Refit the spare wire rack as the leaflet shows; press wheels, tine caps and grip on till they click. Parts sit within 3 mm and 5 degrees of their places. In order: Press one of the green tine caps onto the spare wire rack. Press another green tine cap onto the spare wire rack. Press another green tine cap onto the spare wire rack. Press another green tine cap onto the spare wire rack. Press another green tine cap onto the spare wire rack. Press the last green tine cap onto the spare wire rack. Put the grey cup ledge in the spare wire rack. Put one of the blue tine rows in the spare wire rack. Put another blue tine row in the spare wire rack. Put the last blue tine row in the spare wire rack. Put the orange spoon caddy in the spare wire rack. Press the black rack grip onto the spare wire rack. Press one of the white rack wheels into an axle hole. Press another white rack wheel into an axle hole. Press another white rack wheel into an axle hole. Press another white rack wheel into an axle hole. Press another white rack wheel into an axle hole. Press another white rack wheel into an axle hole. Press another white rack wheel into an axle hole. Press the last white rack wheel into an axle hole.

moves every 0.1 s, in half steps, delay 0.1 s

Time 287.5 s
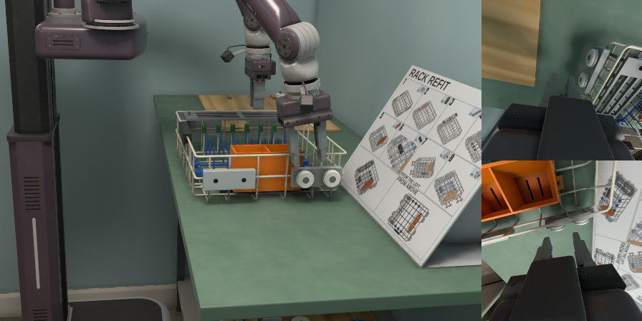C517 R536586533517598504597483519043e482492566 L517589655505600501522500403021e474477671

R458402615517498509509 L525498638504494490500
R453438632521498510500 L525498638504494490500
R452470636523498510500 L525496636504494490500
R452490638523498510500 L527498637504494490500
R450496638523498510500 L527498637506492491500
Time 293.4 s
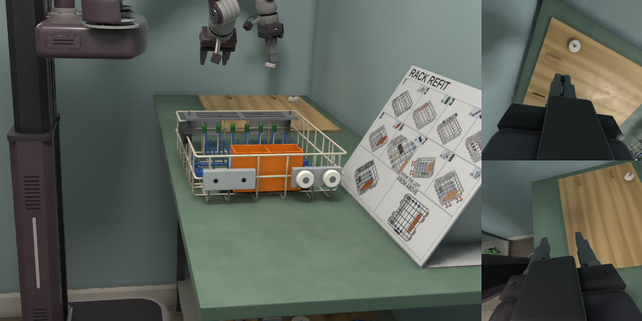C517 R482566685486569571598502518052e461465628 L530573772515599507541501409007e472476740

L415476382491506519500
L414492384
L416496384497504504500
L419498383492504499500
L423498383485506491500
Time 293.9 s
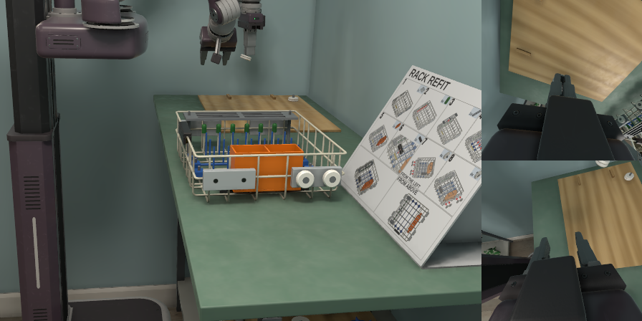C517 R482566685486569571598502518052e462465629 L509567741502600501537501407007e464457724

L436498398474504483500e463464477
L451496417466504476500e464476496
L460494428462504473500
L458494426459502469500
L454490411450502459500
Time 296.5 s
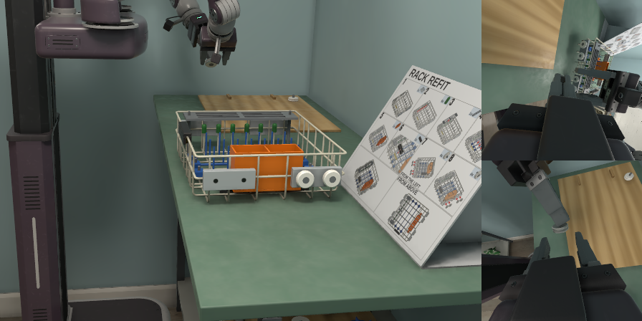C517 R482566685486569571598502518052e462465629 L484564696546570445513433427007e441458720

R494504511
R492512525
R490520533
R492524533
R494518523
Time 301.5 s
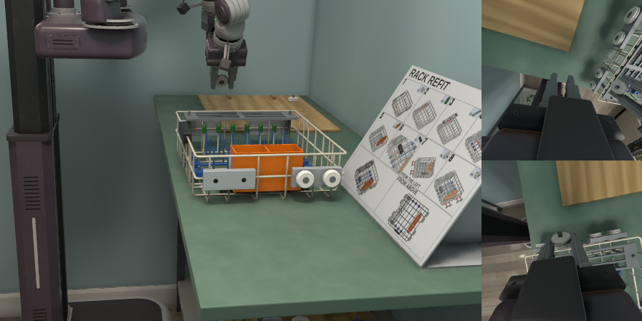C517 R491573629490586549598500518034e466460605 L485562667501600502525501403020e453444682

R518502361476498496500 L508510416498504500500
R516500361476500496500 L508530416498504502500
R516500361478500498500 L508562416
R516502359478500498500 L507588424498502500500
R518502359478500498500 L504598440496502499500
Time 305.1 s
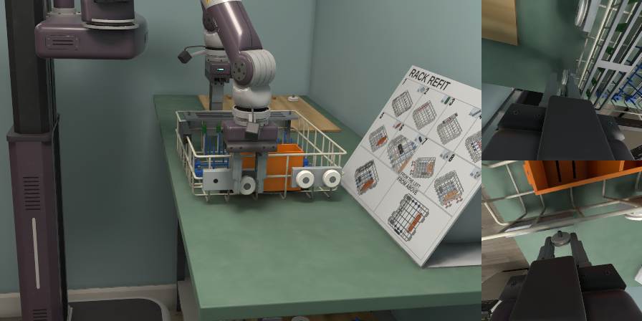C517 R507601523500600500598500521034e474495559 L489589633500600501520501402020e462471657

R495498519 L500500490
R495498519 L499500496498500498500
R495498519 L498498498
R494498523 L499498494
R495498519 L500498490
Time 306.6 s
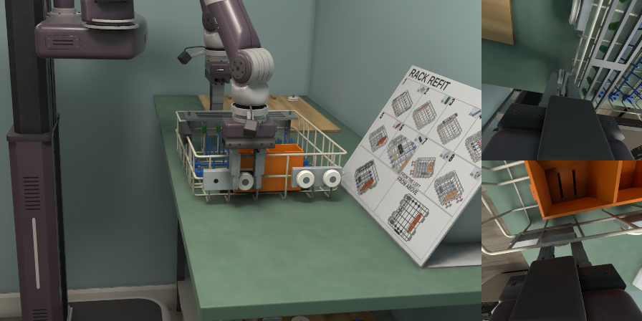C517 R506601528499600502598500521034e474492561 L489589632501600501520500402020e462471656

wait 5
R499496492
L498500500
hold
hold
hold
R499496492498500500510
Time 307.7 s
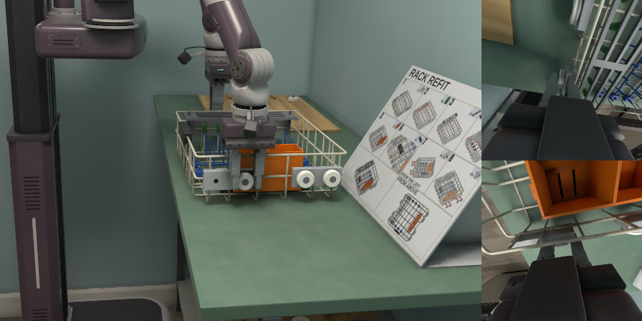C517 R506601528499600502598500521034e474492561 L489589632501600500520500402020e462472656

R499496492498500500509
hold
hold
hold
hold
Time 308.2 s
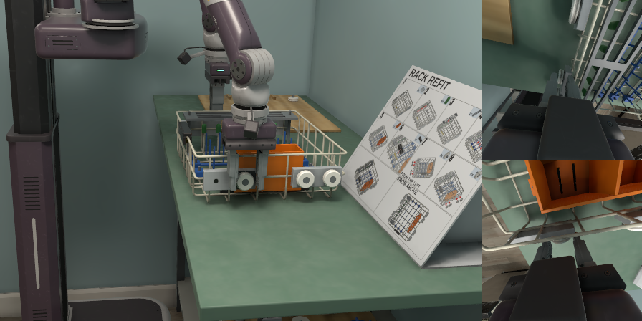C517 R507601526499600501598500521043e474492560 L489589632501600501520500402020e462472656

hold
R498498502
hold
R498496498 L497494506
R499494492 L498490514
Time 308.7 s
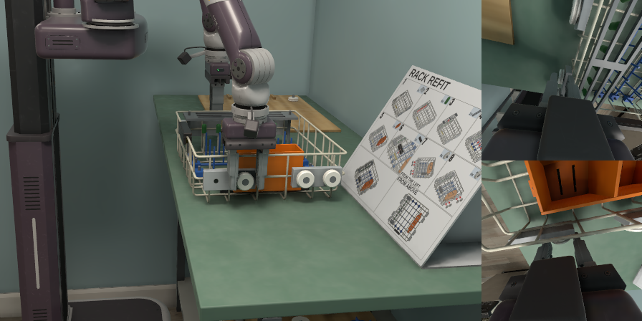C517 R507601526499600501598500521043e474492561 L489589632501600500520500402020e462472656

R500478490 L507478532
R499450494 L521464554501498496500
R496414511 L534464583501496494500
R492384537 L546480609501496492500
R488376569 L554494625503494492500
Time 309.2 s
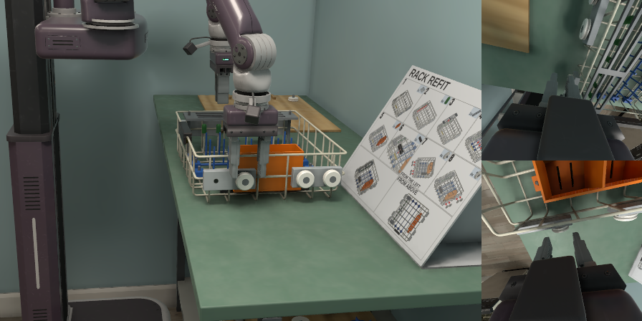C517 R507592525500600501598500521043e473485562 L494583643503600500521500402020e463465663

R484388605 L555498629504494490500
R480420626500500502509 L557498628504494490500
R477458634e471440584 L557498628504494490500
R477486636502502502500 L557498628504494490500
R476496638 L557498628506492491500
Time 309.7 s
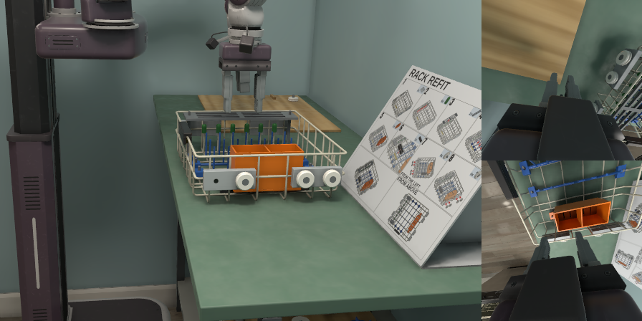C517 R503568551500600499598500521052e465460581 L508582676510599502526499403020e472463684

R478498638 L560496626506492491500
R478500638502500500500 L559498628504494489500
R478500640 L559498630504494489500
R476500640 L559498630506494491500
R476498640e495482562 L559498630506494491500
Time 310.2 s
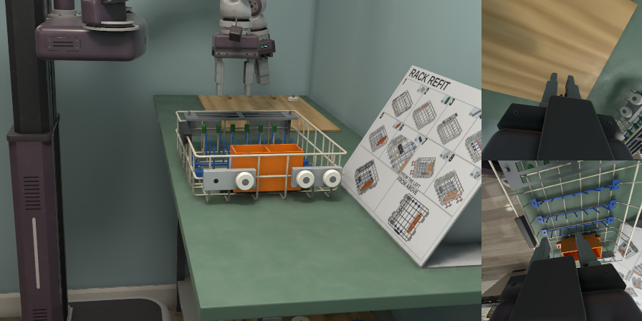C517 R498568586500600498598501520052e460453600 L523582709518598505532499405020e477466705

R476500640e508480562 L559498628504492489500e509514542
R478500640508502501500 L561496628504492489500e508538570
R476502642515502505500 L559500630504494490500
R475498648529500507500 L559498630506494491500
R474496652545500508500 L559498628506494489500
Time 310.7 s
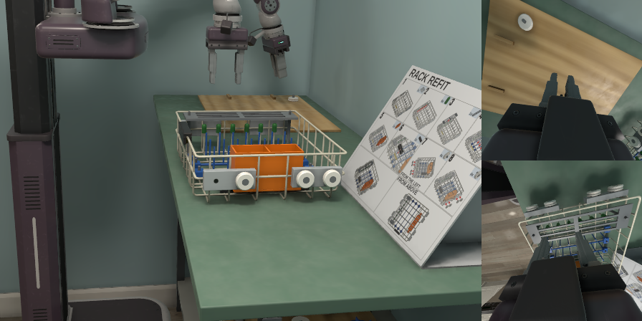C517 R492568622499600501598501519052e458450616 L538582742525596509537499407020e479475724

R474496652557500510500 L556516621506494491500
R476492652563500511500 L554544613506494491500
R478488650565500509500 L540564586503496492500
R480486651565500509500 L525570553503498492500
R481484633559500508500e518548523 L512556524
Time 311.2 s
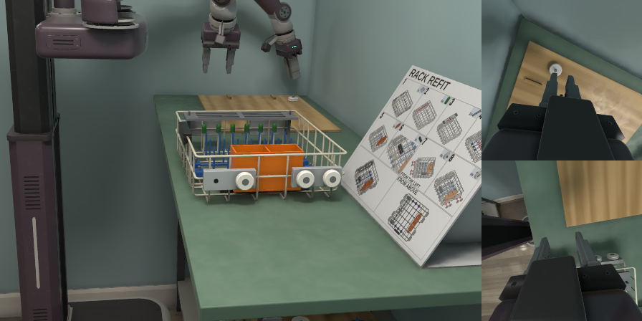C517 R486568661490590543598502519052e457456623 L552590773530595514542500409020e481500739

R482486604549502508500 L503530507
R488490569535502506500 L500508498
R493494531
R494496509508500499500
hold
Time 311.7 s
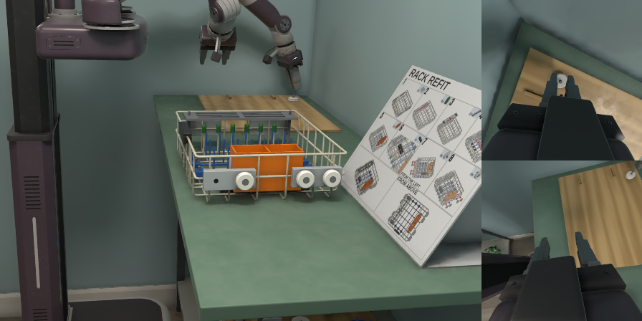C517 R482566685485569571598502518052e460465628 L554598776532594515542500409020e480511740

hold
hold
hold
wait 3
R499500494 L497496495
hold
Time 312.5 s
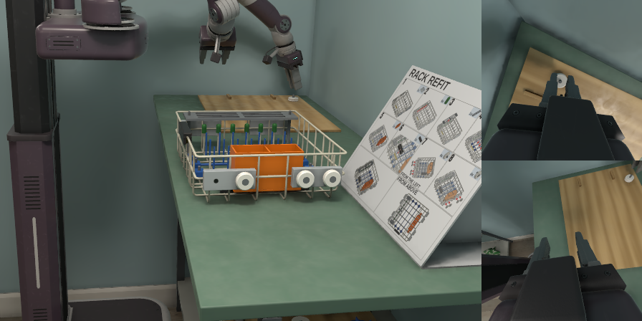C517 R482566685486568572598501518052e459466628 L554598776532594515542500409020e480511740

hold
hold
L496514497500498500500
L496530497
L496532497
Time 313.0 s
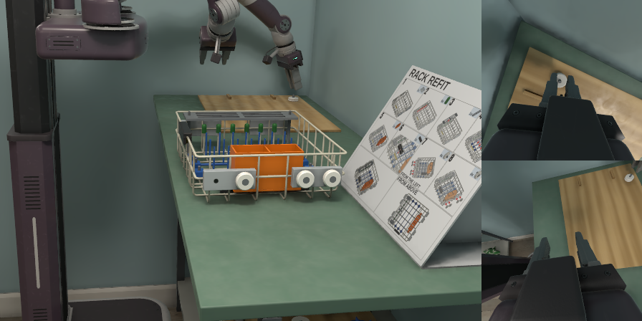C517 R482566685486568572598501518052e460466628 L554599776532594515542500409020e480512740

L498522500
L498510500
hold
hold
L498498498500500500480
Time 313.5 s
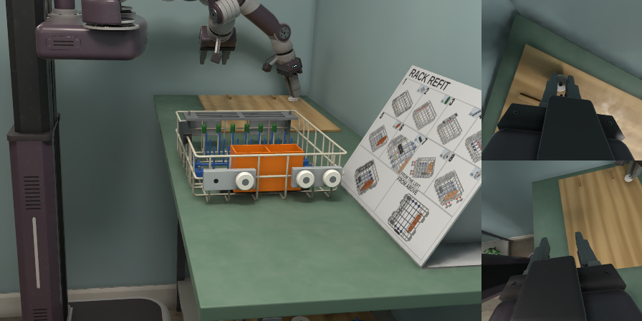C517 R482566685486568572598501518052e460466628 L553605776532594515543500410020e480518739

hold
L496498497
hold
hold
hold
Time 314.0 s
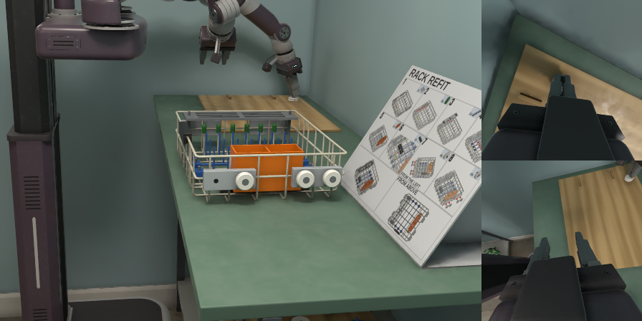C517 R482566685486568572598501518052e460466628 L553605776532594515543500410007e480519739

L490488490499500504500
L477472478497500508500
L453434453493502517500
L425398426487502528500
L406370407484504536500
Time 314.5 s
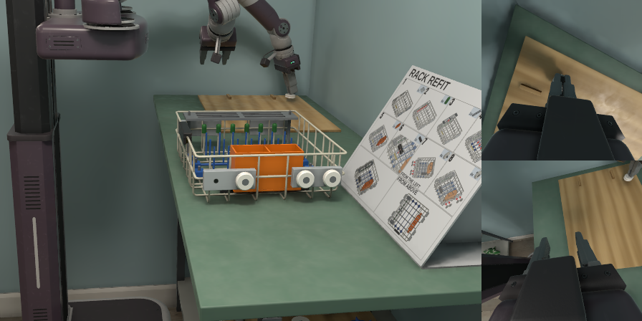C517 R482566685486568572598501518052e460466628 L549599771527596513542500409007e481506738

L400366400484504536500
L400382400487504530500
L401408402490504523500
L403446402494506513500
L405476403
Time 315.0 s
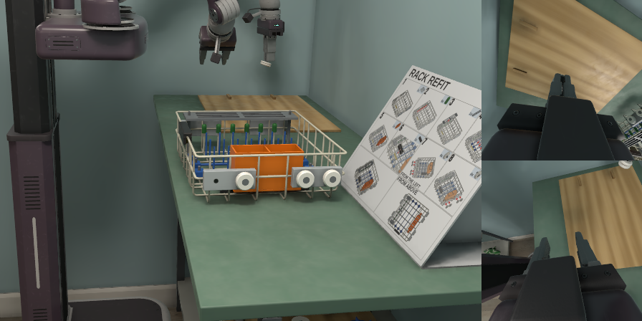C517 R482566685486568572598501519052e460466628 L525569747503600502539501408007e473467727

L407492403496504501500
L409494403490504496500
L427496418482504489500
L446496434475504481500e472470499
L455496444469502478500e476476510
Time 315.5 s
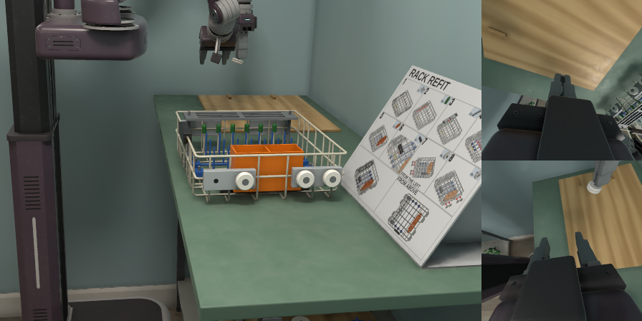C517 R482566684486568572598501519052e460466628 L503567722506600495535493407007e463451717

L456496448470502477500e473484514
L457494444466502472500
L458492440461502467500
L458490440459502465500
L461492445461502465500
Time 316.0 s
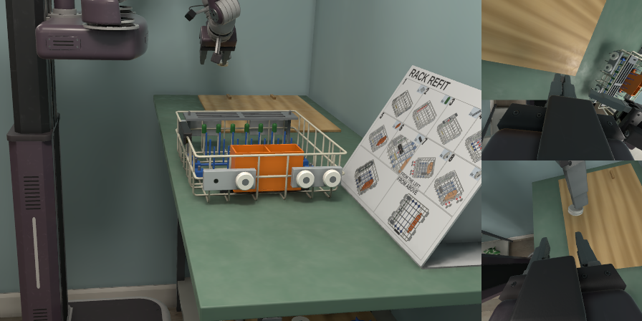C517 R482566685486568572598501518052e460466628 L491566707527590466527459413007e455448720

L464492449465502468500
L476492463473502477500
L489494482486500487500
hold
hold
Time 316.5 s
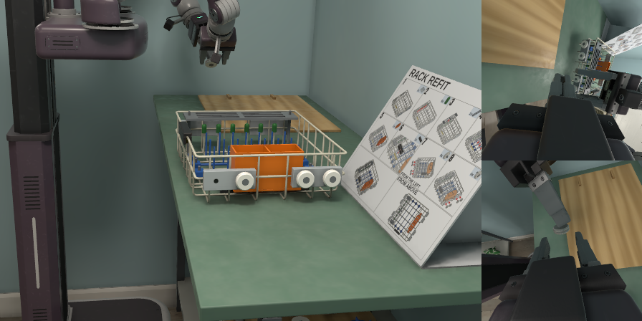C517 R482566685486568572598501518052e460466628 L484564696545570445514434427007e454455726

hold
hold
hold
L498500500
hold
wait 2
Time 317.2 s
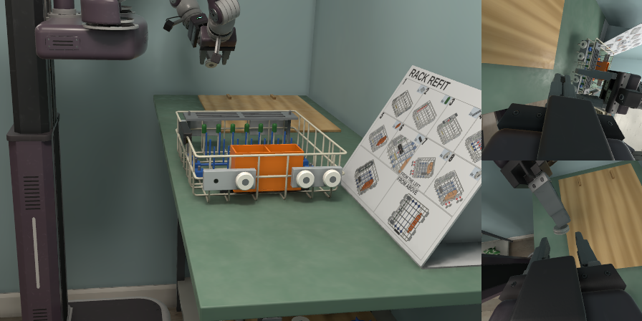C517 R482566685486568572598501518052e460466628 L484565696546570445514433427007e454455727

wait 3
R496508510
R494516523500502502500
R491524531 L498498500
R493526531
R494520521
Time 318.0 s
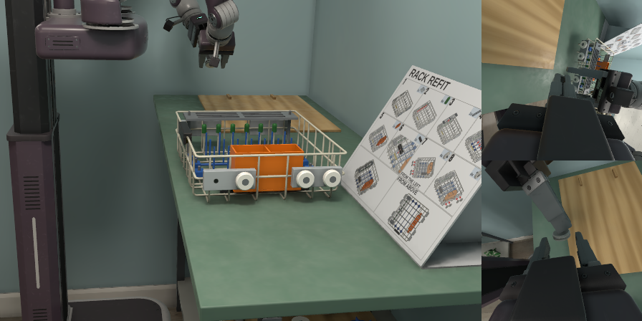C517 R481570690485568571598502518052e461469631 L484565696546570445514433427007e454455727

R496510511
R497502504
hold
hold
hold
R498498498500500500460
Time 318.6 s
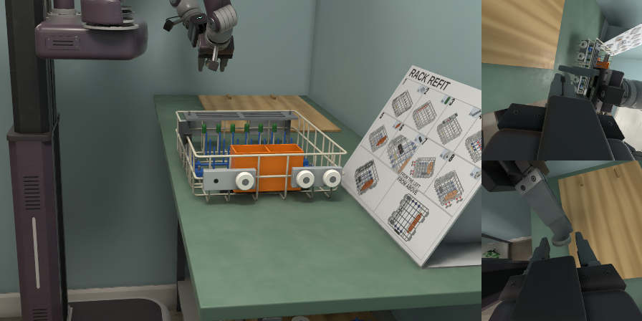C517 R481572692486568572598502518052e461471633 L484565696546570445514433427007e454455727

R498498498500500500460
R498498500500500500460
hold
hold
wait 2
L498498498500500500513
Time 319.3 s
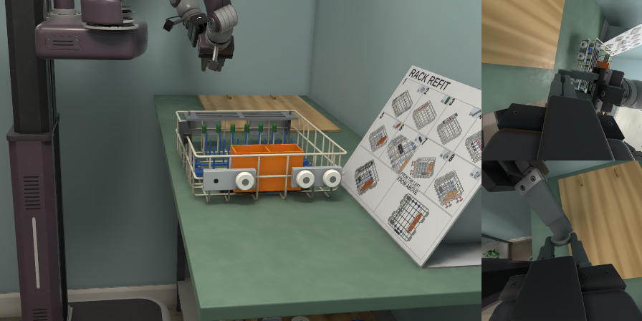C517 R481572692486568571598502518034e461471633 L484564696546570445514433427007e454455727

hold
hold
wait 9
L496486510
R497498491498500498500 L493476517502500500500
R499500471496500497500 L492476511509500508500
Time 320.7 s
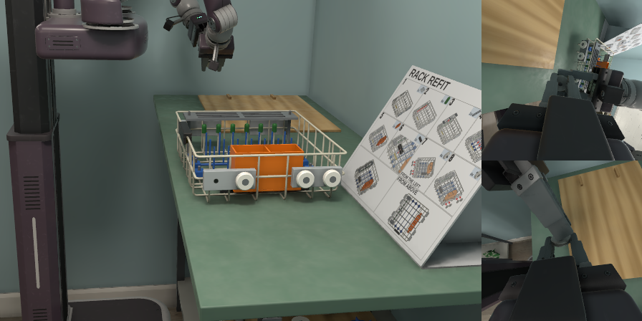C517 R481572692486568571598502518034e461471633 L484564697546570445514433427020e453454727

R501500445492500499500 L491486494520502516500
R507502410488498498500 L488498465537504531500
R509502386484498497500 L483506444551504543500
R505502401486500498500 L486502449547502536500
R503502436490500498500 L492500466531502522500
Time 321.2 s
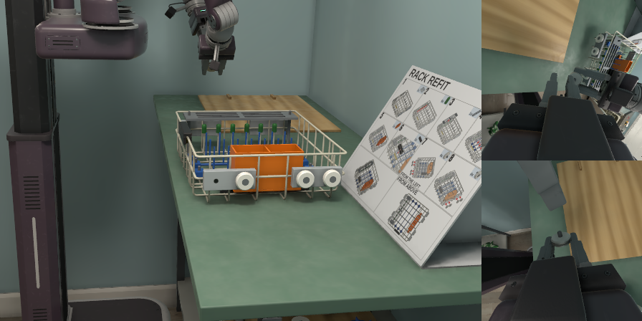C517 R482572676487574566598501518034e461467625 L481562693527589464524457413020e448443711

R501502460492500499500 L493500481520502516500e499494459
R500502467494500499500 L494500485518500513500e498496465
R500500465494500499500 L495498483516500513500
R501500462494498499500 L492500476516500513500
R503502460494498499500 L492504474518500515500
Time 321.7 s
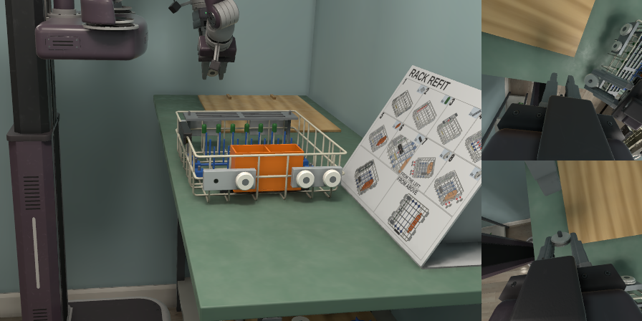C517 R483573663488578562598501518034e461465619 L480561686512598485528482406020e449440698

R503502438490500498500 L494500462518502513500
R505502399486500498500 L492498442518502513500
R504502369482500497500 L489498421514504511500
R506502357478500496500e508480442 L491500409507504505500e502510464
R506504357476498498500e507482444 L494500408500504500500e493514448
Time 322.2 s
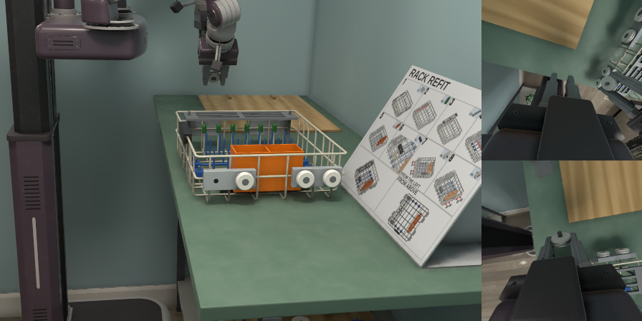C517 R485573641489583555598501518034e461462610 L479562673501600500526500404020e450442685

R508504357476498498500 L496500408498504500500
R508502359478500498500 L495510410498504500500
R506502359478500498500 L493530412498504502500
R506502359476498498500 L493556412498504502500
R506502359476498498500 L495582414
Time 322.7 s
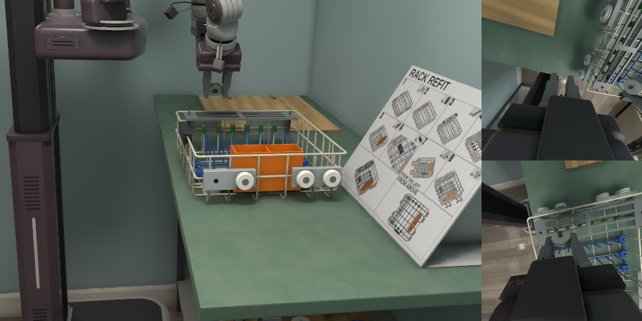C517 R487573604492591540598500518034e461460595 L478565648500600502522502403020e450448670

R508500359478500496500 L494594430498502500500
R508500359478500496500 L496592455
R506500359476500496500 L496572477
R506498359476500498500 L497540493496500499500
R506498361478498498500 L498516502
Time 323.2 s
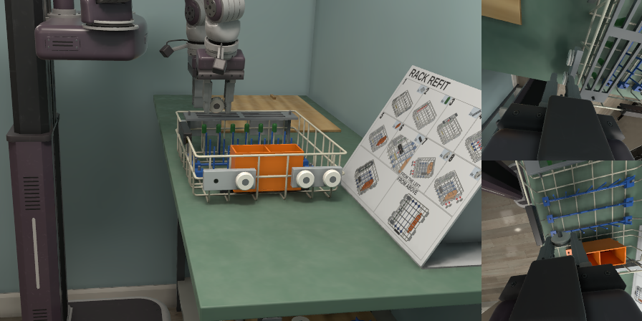C517 R490574567495597524598500519034e461462581 L478587632500600502520502402020e456467654

R508498359478498496500
R508508359478500496500
R508526361478500496500
R506554381480500497500
R505580412485500495500
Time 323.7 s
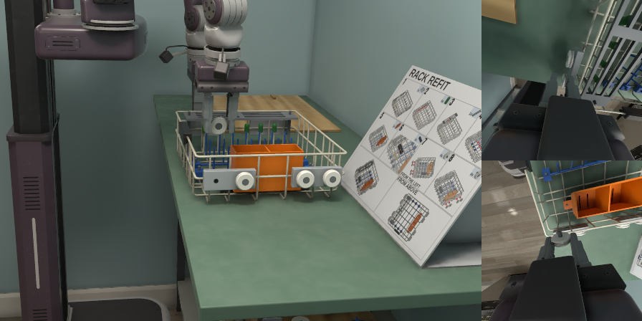C517 R493577531498600507598501520034e462471566 L478589632500600501520501402020e457468653

R503594448489500496500
R502594478
R501574496
R500544502
R500516502
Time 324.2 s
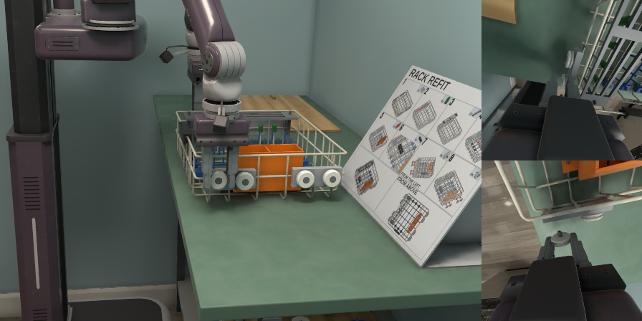C517 R494599518499600501598501520034e466491556 L478589632500600501520501402020e457468653

hold
hold
hold
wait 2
R497498504 L497498504
R499498506
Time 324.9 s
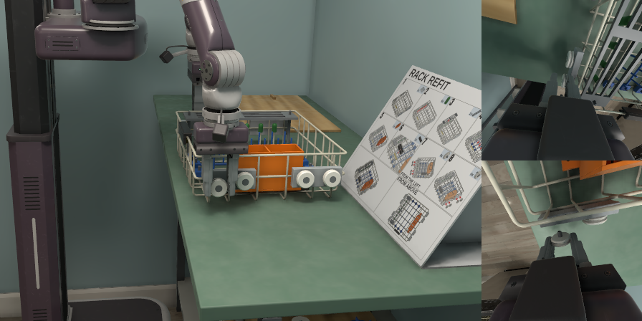C517 R494602518500600500598500520034e466492556 L478589632500600501520501402020e457468653

hold
hold
R498496502
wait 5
R496498513502500500500 L499498494
R496498526504498501500 L501500484
